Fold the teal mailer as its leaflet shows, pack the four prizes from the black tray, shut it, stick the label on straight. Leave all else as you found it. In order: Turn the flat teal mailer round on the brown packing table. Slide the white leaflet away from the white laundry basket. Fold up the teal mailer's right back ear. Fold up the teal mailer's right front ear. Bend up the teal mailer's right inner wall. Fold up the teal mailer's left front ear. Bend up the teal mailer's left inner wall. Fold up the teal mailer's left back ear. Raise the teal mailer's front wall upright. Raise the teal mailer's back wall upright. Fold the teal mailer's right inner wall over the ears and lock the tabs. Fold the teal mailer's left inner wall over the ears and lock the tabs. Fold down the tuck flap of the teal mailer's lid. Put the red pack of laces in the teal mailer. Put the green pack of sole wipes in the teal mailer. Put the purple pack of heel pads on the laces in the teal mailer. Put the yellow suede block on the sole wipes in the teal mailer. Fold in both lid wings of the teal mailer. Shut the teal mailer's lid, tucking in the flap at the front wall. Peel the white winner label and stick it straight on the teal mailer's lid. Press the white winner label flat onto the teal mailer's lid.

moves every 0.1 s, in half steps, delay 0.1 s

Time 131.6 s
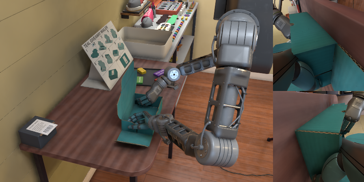C532 R502720568428563528472511404008t514530624i521553624m503551626r487550622e625658599 L488715515411544512485495401000t511460624i519448625m504447624r487448622e556652409

R515542500t500496500i500504501m500504500r500505500 Lt504477490r501505498
Ri500503500r500503500
R516544501
hold
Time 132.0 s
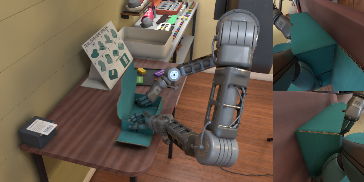C532 R502720568428563529471510405016t514525624i521557625m503555626r487554622e625659599 L488715515411544511485495401000t511460624i519448625m504447624r487448622e556652409

hold
hold
R515530500505492512500
R514516502504490514500t501501500e497484537
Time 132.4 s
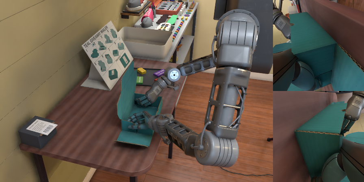C532 R501719568428563529470510405017t514525624i521557625m503556626r487554622e625659598 L488715515411545511485495401000t511460624i519448625m504447624r487448622e555652409

R510502503503490518500
R505490506500492519500
R505490506
Rt500502500i500503500m500504500r500504500
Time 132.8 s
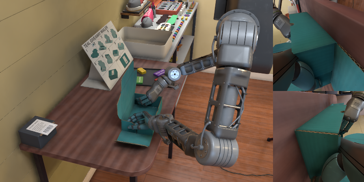C532 R502718569426561528473510404016t515526624i521557625m503556626r487554622e626658601 L488715515411545511485495401000t511460624i519448625m504447624r487448622e555652409

Rt500505500i500503500m500504499r500505500
Rm500504499r500504500
Rm500502500
hold
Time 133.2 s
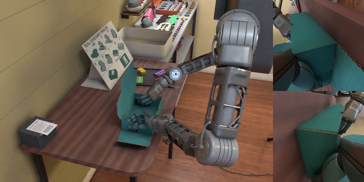C532 R502717569423558526474509404016t515530624i521562625m503560625r487559622e626656603 L488715515411545511485495401000t511460624i519448625m504447624r487448622e555652409

Rt500505500i500499500m501495500r501493499
Rt500505500
Rt500505500m500495500r501493499
R503504503500498500500t500503499i500498499m500499499r500500499
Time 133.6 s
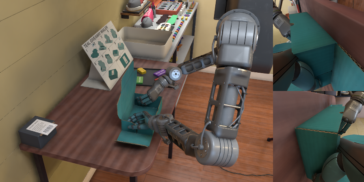C532 R502717569423558526474508404013t515532625i521562626m504558626r487554622e625656604 L488715515411545511485495401000t511460624i519448625m504447624r487448622e555652409

Rt501508498i500496499m500499499r500501500
hold
Rt501508498i500496499m500497499r500499499
R504504501501498503500r500498499
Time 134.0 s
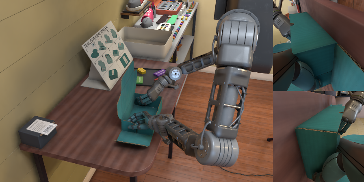C532 R502717569423558526474508404010t515534624i521560625m504558625r487555622e625656604 L488715515411545511485495401000t511460624i519448625m504447624r487448622e555652409

hold
Rr500499500
hold
hold
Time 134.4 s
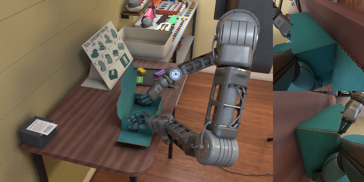C532 R502717569423558526474509404009t515534624i521559625m504557625r487554622e626656603 L488715515411545511485495401000t511460624i519448625m504447624r487448622e555652409

R506510502501498504500t500506498m500499499
R506516500i500499500
R508522501501496504500t500505498m500499500
R510526501502496507500
R510530501504496508500t501505499
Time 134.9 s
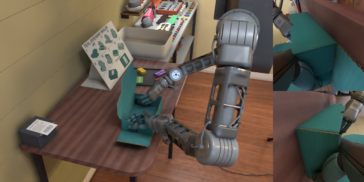C532 R502717569422557526473508404009t514533624i521558625m504556625r487554622e626656603 L488715515411545511485495401000t511460624i519448625m504447624r487448622e555652409

R513534500503494509500
R512534502 Lt504477491r502506497
R512534502
hold
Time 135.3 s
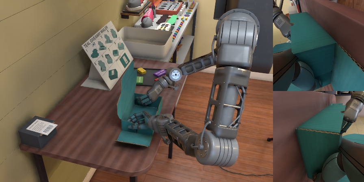C532 R501718569423558527472508404009t514533624i521558625m504557625r487554622e626657602 L488715515411545511485495401000t511460624i519448625m504447624r487448622e556652409

hold
R513540498 Lm501506497r500505498
R516544497t501503499m500499499
R518548497
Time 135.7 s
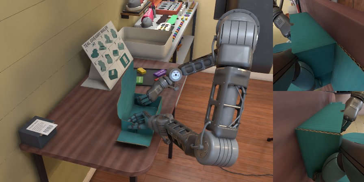C532 R501718569423557528471507405009t514534624i521559625m504557625r487555622e626657602 L488715515411545511485495401000t511460624i519448625m504447624r488448622e555652409

R518554495t501502500i500499500
R520558496i499500500
R522562496
hold
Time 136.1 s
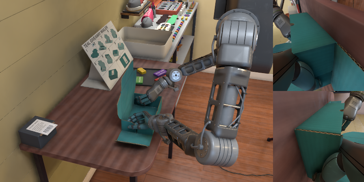C532 R501717569422557527470505405010t514533625i521559625m504557625r487555622e626657602 L488715515411545511485495401000t511460624i519448625m504447624r487448622e556652409

Rt501502499i501500500
hold
hold
hold
R525562493t500501500m501500500r500499500
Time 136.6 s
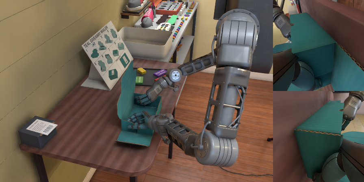C532 R500717569422557527470504405010t514533624i521559625m504557625r487555622e625657603 L488715515411545511485495401000t511460624i519448625m504447624r487448622e555652409

R524562491t500499500m500501500r500501500
R522562490t500497500i500503500m500502500r500502500
R523562488
R523562486i500502500r500501500
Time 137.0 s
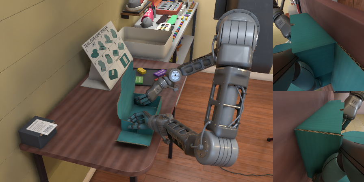C532 R500717570422557527470504405014t514531624i521560625m504559625r487557622e625657602 L488715515411545511485495401000t511460624i519448625m504447624r487448622e555652409

R522562484m500501500
hold
hold
hold
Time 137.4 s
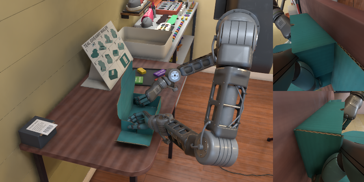C532 R499718569422557527470505405016t514530624i521561625m504560625r487557622e625657602 L488715515411545511485495401000t511460624i519448625m504447624r487448622e555652409

hold
R528566484511488506500i500496500m500496500r500494500
R530572484510488503500
R533576483i500496500m500495500
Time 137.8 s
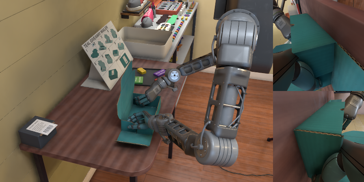C532 R499718569422557527470505405015t514530624i521561625m504559625r487556622e624657602 L488715515411545511485495401000t511460624i519448625m505447624r487448622e555652409

R505502497500500500500i500495500m500495500r501499499 L505502497500500500500
R505502497t501501500m501500500
Rt501504499i499499499m501498499r501495498
Rm500501499r500498499
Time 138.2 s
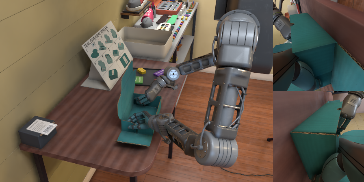C532 R500718569426562526471505405010t515530624i522555626m504555625r487554622e624658601 L489715515411545510486495401000t511460624i519448625m505447624r487448622e555652409

hold
Rt500502500
Rm500499500 L501506496
L498510493499502502500
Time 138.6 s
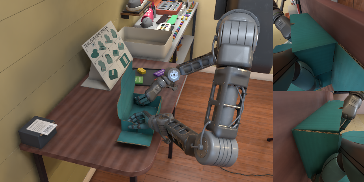C532 R499718569424559526471504404011t516531624i521557625m504556625r487554622e624657603 L488715515411545511486495401000t511460624i519448625m505447624r487448622e555652409

L499514491t504477490i501513495r501506497
hold
hold
Lt507476490i499513494m500505498r501504498
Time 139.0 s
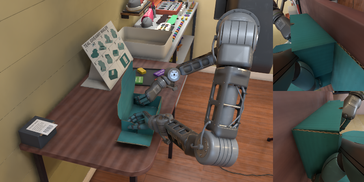C532 R499718569423559526471504404010t516531624i521557625m504555625r487554622e623657603 L488715515412545511485495401000t511461624i521448626m505448624r487448622e555651409

hold
R503504499501500503500t500501500r500499500 L498512493
R504502499503498503500t501500500r500500501 L496512492
R506502500505496504500t500498500i500502500m500502500r500502500 L495512494
R506500500505496504500t500496500i500505500m500505500r500505500 L494512494
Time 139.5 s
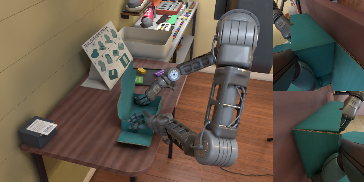C532 R500717569423558526472505404011t516530624i521557625m504556625r487554623e623657604 L488715514412545511485495401000t511461624i520448625m504448624r487448622e555651409

R509500499505496504500t499492500i500510500m500513500r500512499
R509500499505496504500t499492500i500510500m500511500r501509499
R508500501503496503500t499494500i500509500m500507500r500510500
Rt500500499i500506500
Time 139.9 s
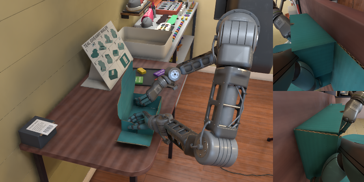C532 R500717568422557525475508403031t515522624i521568625m504568625r488564621e623656605 L488715514412545511485495401000t511461624i520448625m504448624r487448622e555651409

Rt500504500i501503500
R503502499502500501500r500501500
Ri501499500
Ri500498500
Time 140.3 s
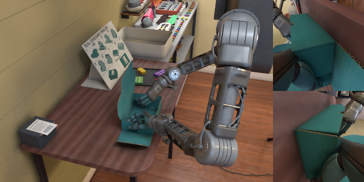C532 R501717569421557525475509403031t515525624i521573625m504568625r487569622e624656606 L488715515412545511485495401000t511461624i520448625m504448624r487448622e555651409

Rt500503499i499500500m500499500r500497500
R500502500497500501500t501507499i499498500m500498500
R499504502494500498500t501510497i500495499m500497499
R499506504490500497500t501509498
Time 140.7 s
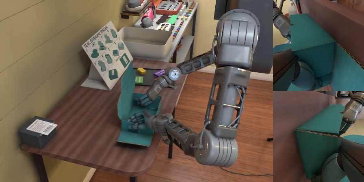C532 R501717568422557524476508403025t515529624i521572625m504567625r487566622e624656606 L488715515412545511485495401000t511461624i520448625m504448624r487448622e555651409

R497506503490500497500t500507498i500494499m500497499r500498500
R497508503491498495500
R497508503491498495500t502506499
R496508505490498497500t503507499
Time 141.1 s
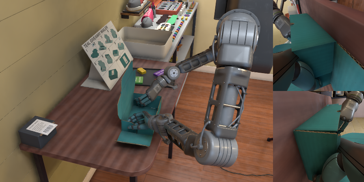C532 R500718569424562521475502403019t514532623i521568624m504564624r487564622e621654609 L488715514412545511485494401000t511461624i520448625m504448624r487448622e555651409

R496510505488498498500m500499500r500499500
R496510507490498497500t502508498m500498500
Ri500497500r500498500
hold
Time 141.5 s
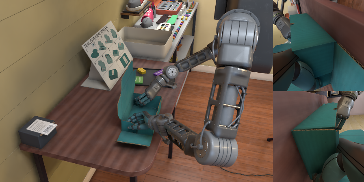C532 R500719569427566518473497404016t515534623i521566624m504564624r487563622e619652613 L488715514412545511485494401000t511461624i520448625m504448624r487448622e555651409

hold
Rt501506499m500497500
hold
Ri500498500r500499500
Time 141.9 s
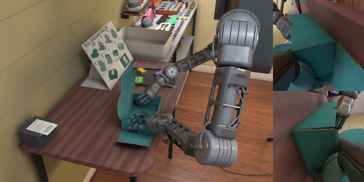C532 R500719570428567519472497404014t514535622i521565625m504563624r487562622e619653612 L488715514412546511485494401000t511461624i520448625m504448624r487448622e555651409

Rt502506498i500497499r500498500
Rt502507498m500497499
Rr500497499
hold
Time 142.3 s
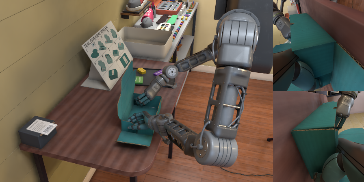C532 R500719570428567519472497404012t514536623i521563624m504562625r487561622e619653611 L488715514412546511485494401000t511461624i520448625m504448624r487448622e555651409

hold
R499504497t502509498i500497500m501497500
Rt503516495i500493499m501495499r501497499
Rt503517494i500493498r501496499
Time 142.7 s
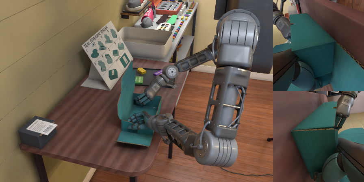C532 R500719570429567519472498404011t514536623i521562624m504562625r487561622e619653611 L488715514412545511485494401000t511461624i520448625m504448624r487448622e555651409

Rt503518494i500493498m500494498
Ri500494498m500494498
hold
Rt503517493
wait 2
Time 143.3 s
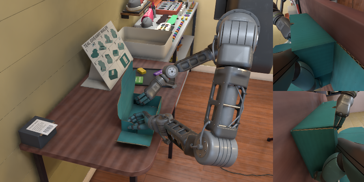C532 R500719570429568519471497404005t514539623i521558623m504559624r488560622e620654611 L488715514412545511485494401000t511461624i520448625m504448624r487448622e555651409

Rt503512496i499499500m500497499
R497506495501488511500t502508497i500501500m500498499r500498499
Rt502505499i500502501m500499500
R499508496t502503499i500503501r500499500
R499512496t502502500i500503501m500499500r500499500
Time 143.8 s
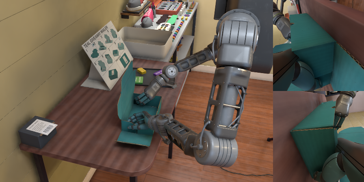C532 R500719570429568519471496404007t514537623i521560624m504559625r487560622e619653612 L488715514412545511485494401000t511461624i520448625m504448624r487448622e555651409

R501518496505488512500t502502500
R503522497506490514500t502502500i500502500m500499500
R504526495t501502499
R503528499509488518500t502503499i500502500m499500500
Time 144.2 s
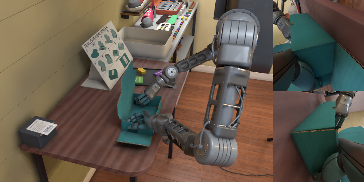C532 R500720569430569518470494405012t513534624i521562624m504559625r487560622e619653611 L488715515412545511485494401000t511461624i520448625m504448624r487448622e555651409

R504534499t502503499m500501500
R506502495500500500500e500500500 L506502495500500500500
Re504504495
hold
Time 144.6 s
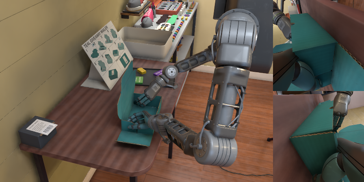C532 R502720570436575519465494406014t514533624i521564625m504561625r487562622e620654609 L489715514412546511485495401000t511461624i520448625m504447625r487448622e555651409

hold
Rm500499500 L497504495
hold
L494506498
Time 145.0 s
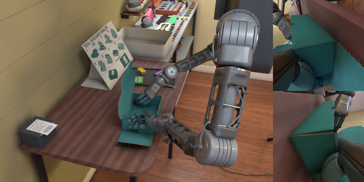C532 R501720569431570517470494405015t516532624i521564624m504560625r487560622e619654611 L489715515412546511485495401000t512461624i520448625m504448624r487448622e554651408

R499502496 L487512494501500504500
L485514493500500506500
L485514493
hold
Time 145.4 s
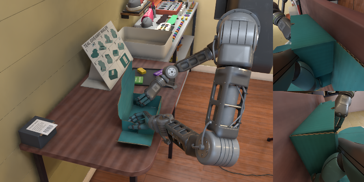C532 R501720569430570517471494405016t516531624i521564624m504560625r487560622e618653612 L489715515412545512484495401000t511461624i520448625m504448624r487448622e556651409

Rt498504499
hold
R501500496504498508500t499511497i500497500m500498499
R503496497513494512500t500520494i500492498m500495498r500497499
R504494495518492516500t501527490i500488497m500493497r500496499
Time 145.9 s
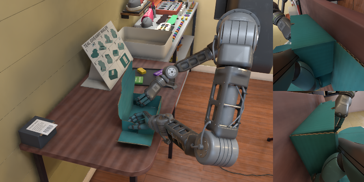C532 R501720569430569517471494404015t516532624i521563625m504560625r487560622e619653612 L489715515412546512484495401000t511461624i520448625m504448624r487448622e555651409

R504494493520492517500t501525490m500493497
R507494492519492519500t499525490m500494498r500497499
R507492492519490521500
R507494492515490517500i499495498
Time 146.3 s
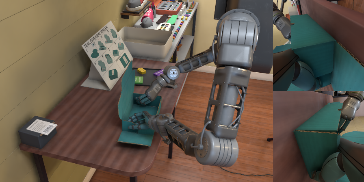C532 R501718570424561524475506403005t519536624i521556623m504556624r487556621e622655608 L489715515412546512484495401000t511461624i520448625m504448624r487448622e555651409

Rt496523490
Ri499494497
Rt495523490
hold
Rt494523490
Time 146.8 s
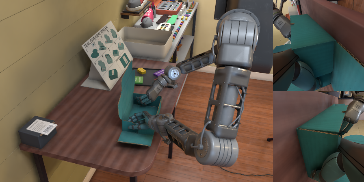C532 R501717570422557526477512404004t520537624i520557623m504556624r487555620e623655606 L489715515412546512484495401000t511461624i520448625m504448624r487448622e555651409

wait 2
Rt493523490 Lt504483494i500509497m500503499r501502499
Lt501495499i500503499m500501500r500501500
Lt500501500i500499500m500499500r500499500
Lt500503500i500496500m500496500r500496500
Rt493522490 Lt501504499i500492500m500494500r500493500
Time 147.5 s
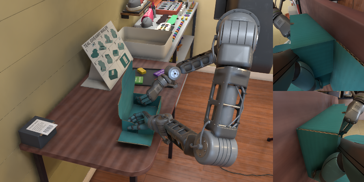C532 R501717570422557526477512404004t519537624i520557623m504556624r487555620e623655606 L488715515412546511485495401000t511463625i520448625m504448624r487448622e555651409

Lt503510500i500487500m500488501r500487500
Lt504510499i500490500m500491501r500490500
Rt493522490 Lt504508500i501495500
Lt503505499
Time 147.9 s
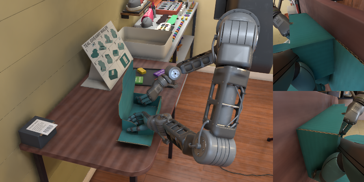C532 R501717570422557526476512404004t518537624i520557623m504556624r487555620e624655606 L488716514412547511485494401022t514473624i520435625m504436625r487435622e553651409

Lt502502500
Rt492522489 L495504496502500507500
R502506492 L499494497500498500500t500499500
R502508492 L501482498498494493500t500498500
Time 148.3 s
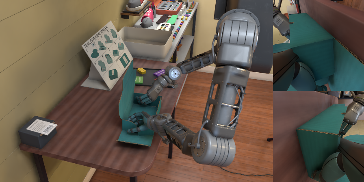C532 R501717570422556526476512404004t517537624i520557623m504556624r487555620e624655606 L488716514413549510485494401025t516476624i521435625m504435625r487435622e553651409

Rt493522490 L500470500497494491500t500497500
R503508499r501498500 L506468500497494484500t499497501
Rt494521491 L513458498495496475500t499497501
Rr501497499 L516446497493498468500
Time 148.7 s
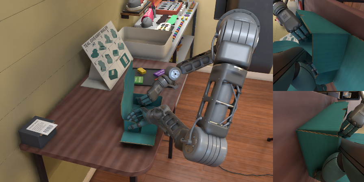C532 R501717569421556525478511403004t516538623i520558623m504557624r488556621e623655607 L489710513419558504489492401022t516473624i521435625m504435625r487435622e546647406

L514444496492500464500t499499500
L515450500492502464500t499507500i500493500m500493500r500493500
L508464509499506464500t499513500i500487500m500487500r500488500
L500480519505508464500r500489500
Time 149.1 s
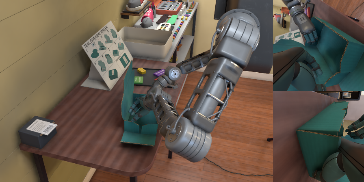C532 R501717569421556525478511403004t516538624i520558623m504557624r488556621e623655607 L493699513436577501486490402028t515475625i521432625m504432625r487431622e533637403

L495488523509510465500
L495490523510508468500
L498494514507504479500
L501498504
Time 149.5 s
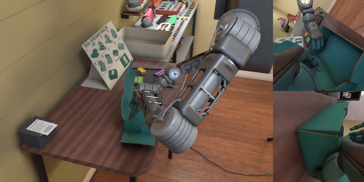C532 R501717569421556525478511403004t516538624i520558623m504557624r488556621e623655608 L493697518457590509478499402047t514484625i521422625m504422625r487422622e523630405

hold
hold
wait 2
L500502500
L498502499
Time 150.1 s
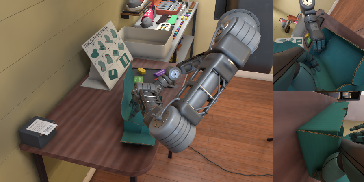C532 R501717569421556525478511403004t516538624i520558623m504557624r488556621e623655608 L493697518458590510478500403047t514484625i521422625m504422625r487422622e522629405

hold
hold
L504500508499500497500
R503508499504496508500t493520491i501493498m501495498r500497498 L508496542497498491500
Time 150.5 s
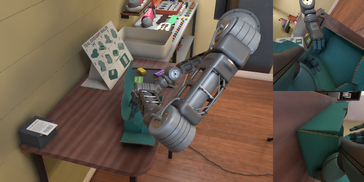C532 R501717569421556525478511403004t516538624i520558623m504557624r488556621e623655608 L493697518458590509478500402047t514484625i521422625m504422625r487422622e522629405

R503508497504494508500 L515492580495498482500
R503508497504494508500t493519491i500494498 L516490602497498476500
R501508496504494508500 L519490600495496475500
R502508494504494508500 L519492598495496475500
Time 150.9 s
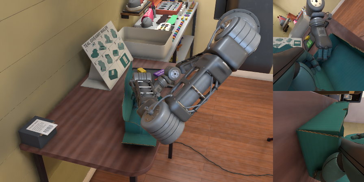C532 R501717568421556523480513403004t516538623i521558623m504557624r488555620e622654608 L496696535471596506479500402047t514484625i521422625m504422625r487422622e516634419

R501508496506494508500 L517496600497496476500
Rt494518492m500496498r500498499 L512516594497496476500
L510532583496496478500
L508524549498498487500
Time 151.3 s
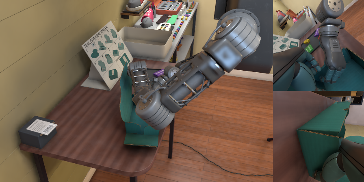C532 R501717567420556523483515403004t515538623i520558623m504557624r488555620e621654609 L500697556489599502482500402047t514484625i521422625m504422625r487422622e512639441

L503508516499500496500
hold
hold
Rt494516493i500495499m500496499 L502508492500494500500
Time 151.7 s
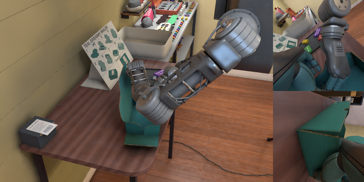C532 R501717567420556523483515403004t515538623i520558623m504557624r488555620e621654609 L501699560493600501483500402047t514484625i521422625m504422625r487422622e513640448

Rt494514494i500496499 L502516486500488500500
R503510499t494513495m500497499r500499499 L503520490500490500500
R503512499t494512495i501497499 L501518496
R502512501
